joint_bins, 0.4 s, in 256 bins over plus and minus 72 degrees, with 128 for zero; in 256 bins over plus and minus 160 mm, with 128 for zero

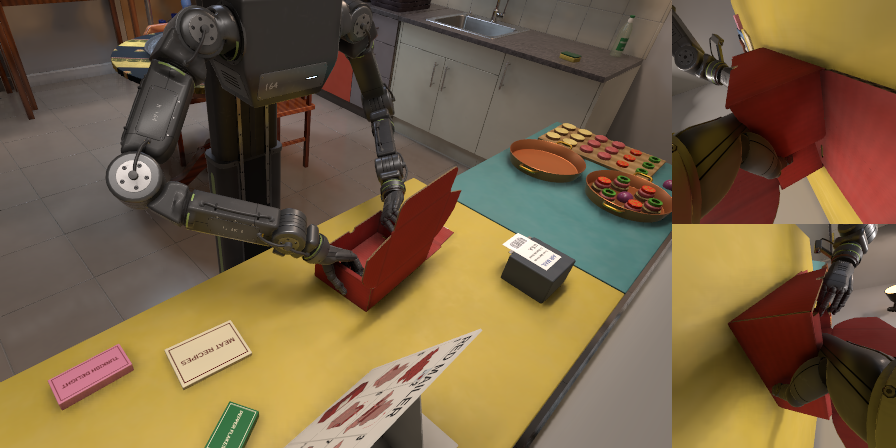R joints 29 45 -65 101 56 -30 -61, 463 -105 24, 55 3 -83, -8 100 -2, 6, tips 10 28 104, 17 45 103, 4 47 102, -10 46 101, -23 50 92. L joints -6 36 -36 110 4 -16 -53, 447 116 50, 89 9 -45, -8 100 2, 0, tips 11 -37 102, 18 -46 107, 8 -46 106, -7 -28 96, -23 -40 92. Torso joints 805. Base. Camera 915 -618 718, -56 57 -61, 66 74 8

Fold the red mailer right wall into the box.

128 128 128 128 128 128 128 0 124 110 135 128 130 129 128 128 128 129 129 128 128 128 128 128 128 128 128 128 128 128 0 128 128 128 128 128 128 128 128 128 128 128 128 128 128 128 128 128 128 128
